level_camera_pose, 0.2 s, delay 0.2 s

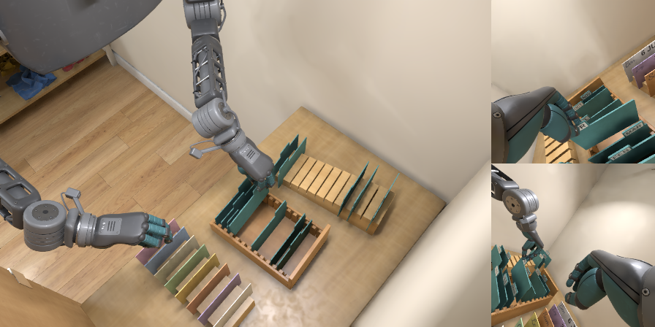R -228 763 284, 50 87 0, 86 -50 1, 10, tips 15 34 124, 24 59 125, 6 59 126, -10 40 66. L -23 868 459, 11 99 2, -79 8 61, 0, tips 15 -40 124, 24 -53 126, 6 -54 125, -10 -42 56. Base. Camera 1063, -6 86 51, 100 7 0
R443691321550587500586450501010t500500500i500500500m500500500r500500500 L494717365511599502421508561000t500500500i500500500m500500500r500500500 B500500500

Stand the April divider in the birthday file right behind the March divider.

R443691321550586500586450501009t500501500 L495726365509600499421508560000t501489496i499505498m500503499r500501501
